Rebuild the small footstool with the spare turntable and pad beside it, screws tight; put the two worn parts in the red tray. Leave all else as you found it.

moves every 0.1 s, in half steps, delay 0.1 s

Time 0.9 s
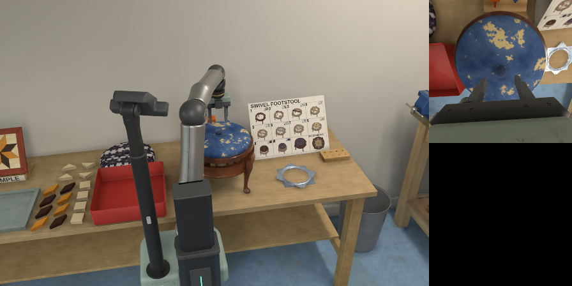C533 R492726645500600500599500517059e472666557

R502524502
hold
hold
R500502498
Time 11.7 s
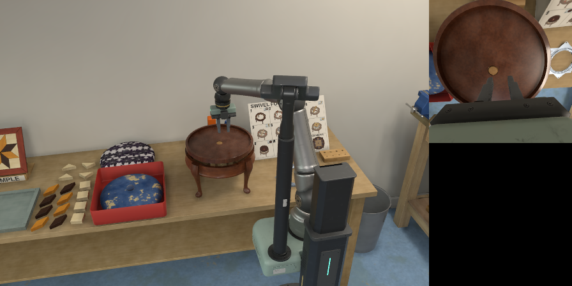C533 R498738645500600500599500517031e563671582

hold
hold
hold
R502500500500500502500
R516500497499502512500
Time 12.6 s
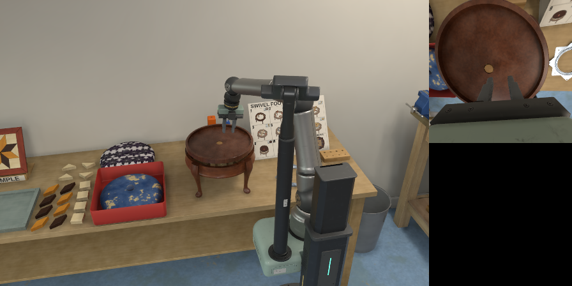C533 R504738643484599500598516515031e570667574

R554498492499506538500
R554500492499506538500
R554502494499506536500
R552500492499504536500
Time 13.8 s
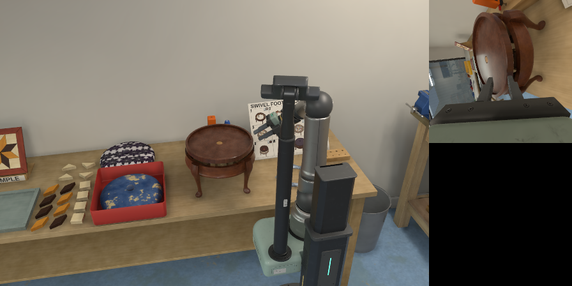C533 R536743639415553506553585503031e582663559

R528528496499504538500
R520526498499506536500
R514522499499506536500
R506520500499506536500
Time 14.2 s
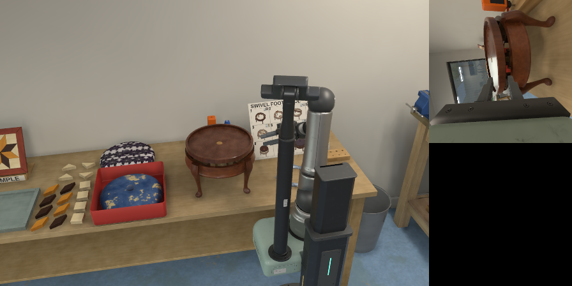C533 R542748638404527509527596501031e588666573

R496516502499506534500
R478510502500502526500
R468504504501500514500
R476502502500500506500
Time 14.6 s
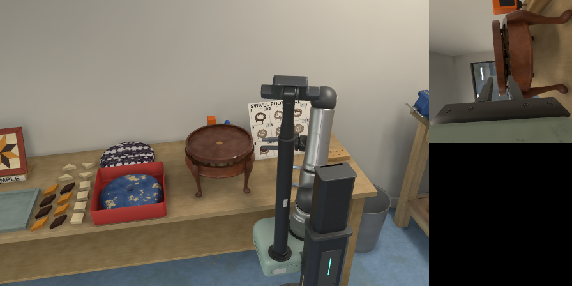C533 R541752638401503513503600500031e593671587

hold
hold
hold
R480498504
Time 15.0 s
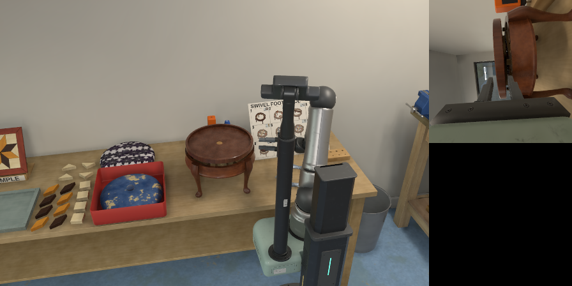C533 R538752639401500513500600500031e593672589

R460498505
R458498505
R466498505
R474496504
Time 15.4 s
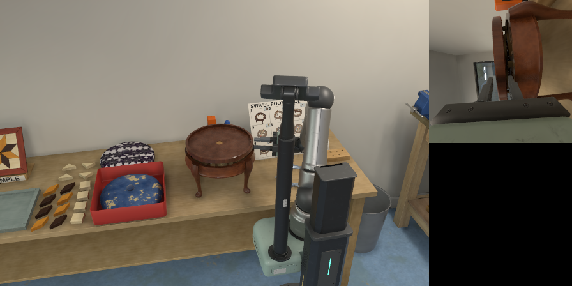C533 R531752639401500513500600500031e591672589

R476496502
R470496504
R460498503
R466500505
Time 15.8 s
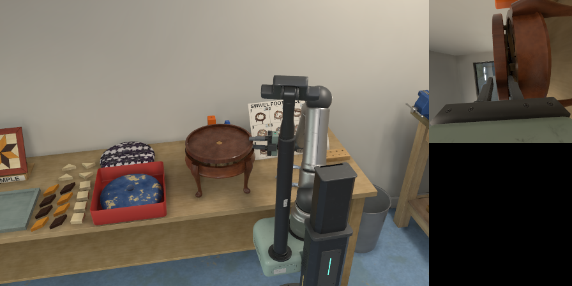C533 R526751640401500513500600500032e589672589

R480498504
R490498501500502500468
hold
R498498500500500502500
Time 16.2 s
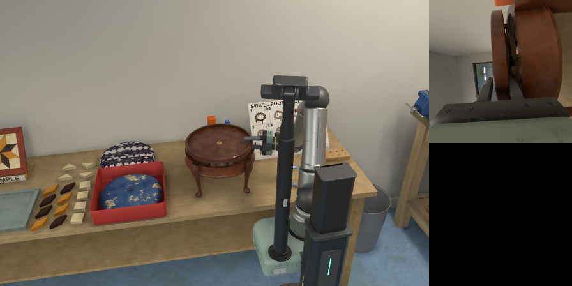C533 R521751641401501513501600500030e587672589

hold
hold
hold
R500484500
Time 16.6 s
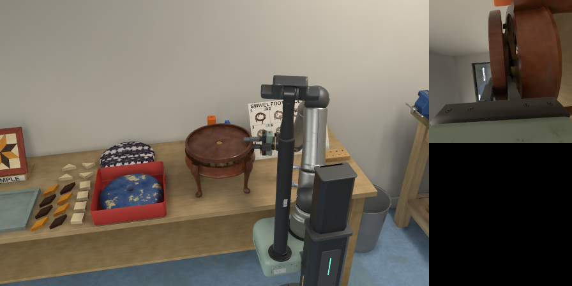C533 R521751641401502513502600500024e587672589

R502468500500500506500
R516454497501504508500
R534452497501510508500
R566458497502518506500
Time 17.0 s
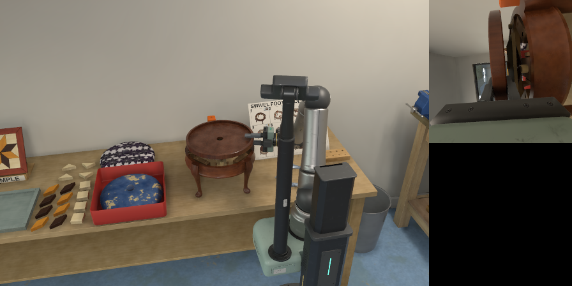C533 R523745641401502516502600499024e586669583

R592470497502522506500
R608482498500522506500
R610490500500522506500
R612498499502522506500
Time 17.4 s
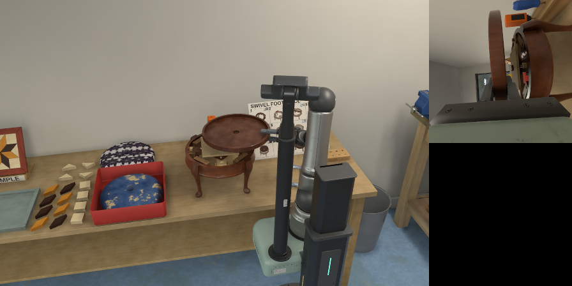C533 R543740640405502531502600499024e588665571

R612500499502522506500
R610504496502520506500
R612506489502522506500
R611510485502524506500
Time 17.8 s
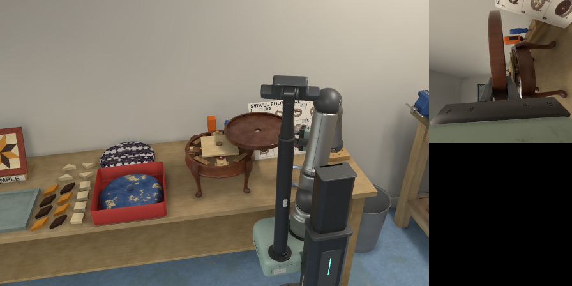C533 R568741639411502545501600499024e593665569

R609514480502524506500
R604522474502524504500
R602528470502524504500
R600536466502524506500
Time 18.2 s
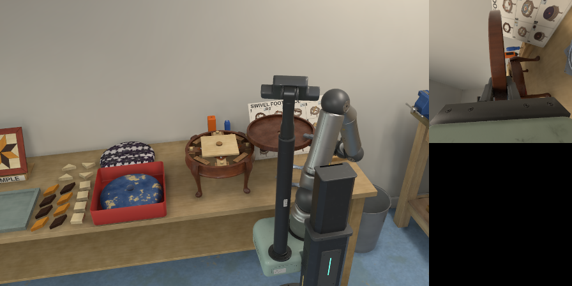C533 R591745634421502561502600499024e600666569

R595544463504526506500
R591548457504528504500
R587550453502528504500
R583554452502528504500
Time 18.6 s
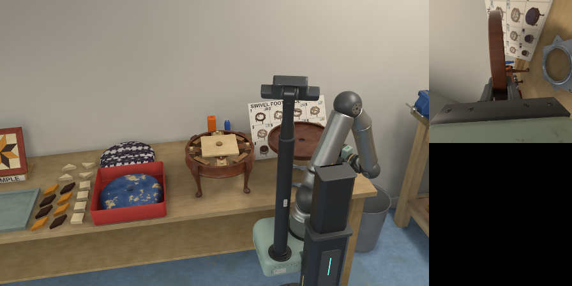C533 R612755625434501575501600499024e612671573

R580558448504528504500e591548507
R578560446504528504500e596554497
R578560446504530502500e596554477
R576560446504530502500e597556454
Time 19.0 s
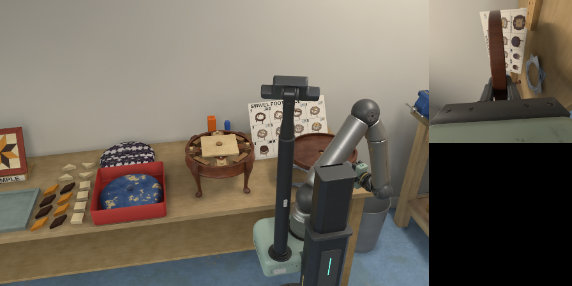C533 R629768614452502588501600499024e630680574

R576562446504530504500e594562447
R574566448504530504500e588566441
R569568453504530502500e579570438
R559574457504530502500e574578448
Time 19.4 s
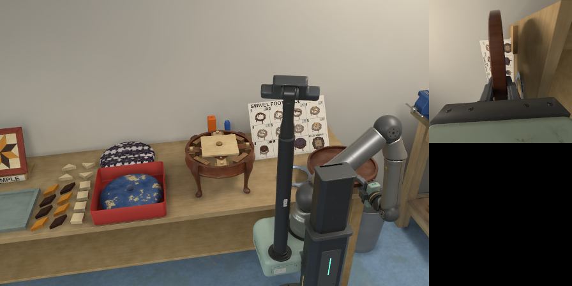C533 R646783602474502597501600498024e648692563

R546576466504528502500e567584461
R525564480504518502500e551572462
R509544491506508500500e535552459
R502520498e520530472
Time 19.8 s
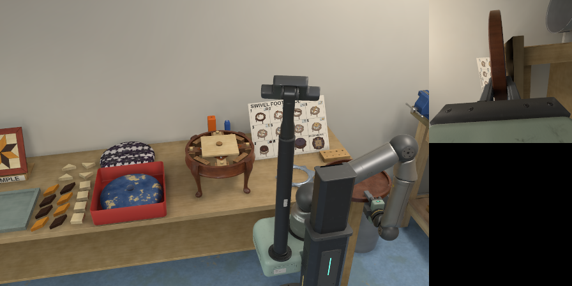C533 R655798596492502600500600498024e662707553

R500504500506500502500
R498496500
hold
R500496500508500501500
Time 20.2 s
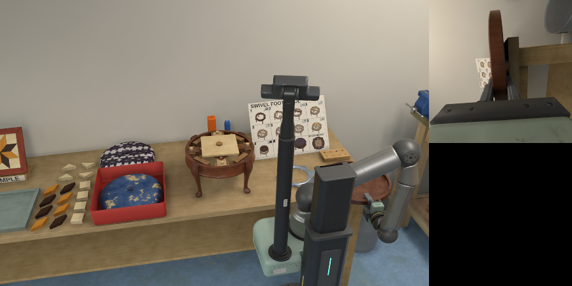C533 R655800596492502600500600498024e664710550

R500496500510500501500
R500500500
R500508500
R500514500
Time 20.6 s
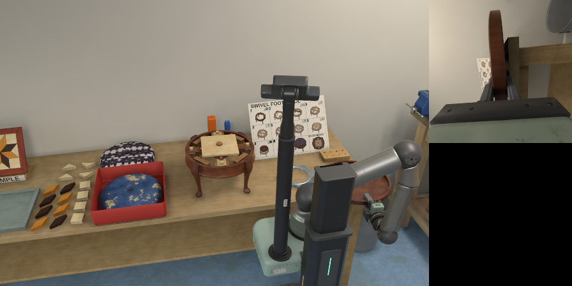C533 R655801596492500600500600500024e664711550

R500514500504500500500
R498510500
R498504500
R500500500
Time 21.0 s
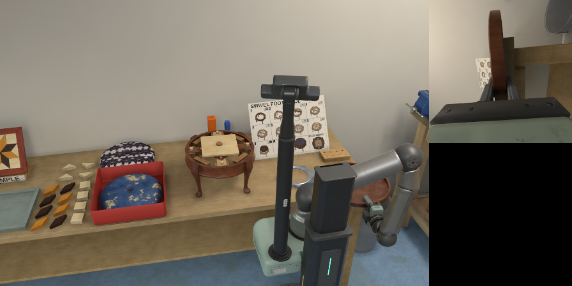C533 R655804596493500600500600500024e666715549

hold
hold
R500500500498500500510
R500500500498500500508
hold
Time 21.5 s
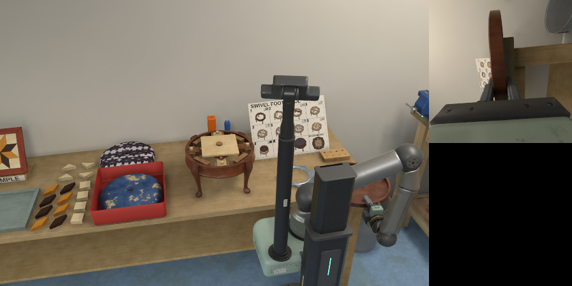C533 R655804596493501600500600499025e666714550

hold
R501500488
R503500464
R506498441
